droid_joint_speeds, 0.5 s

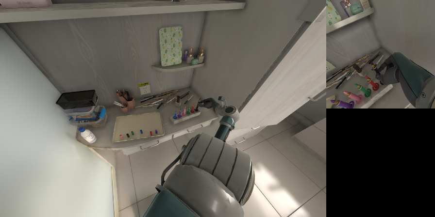R joints -5 17 91 92 60 -73 8, 220 -661 106, 82 18 -55, 22 -97 2, 0, tips 15 37 125, 16 59 126, 7 44 67, -10 42 59, -21 41 54. Torso joints 686. Base. Head -53 47. Camera 98 -69 657, 41 -54 -74, -80 -60 0

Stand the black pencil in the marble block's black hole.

[0.00, -0.01, 0.00, -0.03, 0.01, 0.02, -0.04, 0.99, 0.000, 0.000, 0.000, 0.000, 0.000, 0.000, 0.000, 0.000, 0.000, 0.000, 0.000, 0.000, 0.000, 0.000, 0.000, 0.000, 0.000, 0.000, 0.000, 0.00, 0.00]
